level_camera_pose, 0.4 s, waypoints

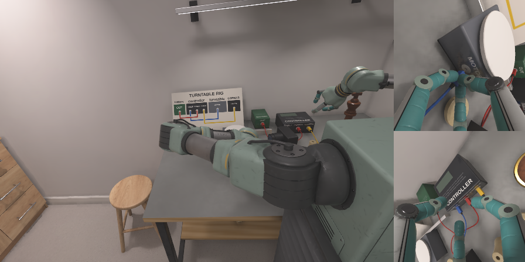R 549 440 860, -11 75 66, 12 67 -74, 44, tips 0 -30 147, 26 15 147, -26 15 147. L 150 583 778, 2 68 73, 2 -73 68, 3, tips 0 5 142, 11 -4 145, -11 -4 145. Base. Camera 629, -5 51 86, 99 10 0
R637610465489575566512567426044t500500500i500500500m500500500 L537646444502568573502427568003t500500500i500500500m500500500 B500500500

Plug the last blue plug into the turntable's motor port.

R637610465489575565512566426045 L538646447502567574502426567014t500498499i468506477m531506478 B500499500
